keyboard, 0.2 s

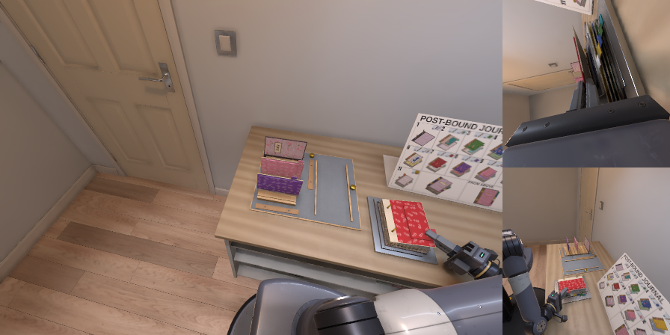R 570 663 268, -59 12 79, 17 99 -3, 6. Base. Camera 732, 0 77 64, 100 0 0

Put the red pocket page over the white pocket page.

> z14
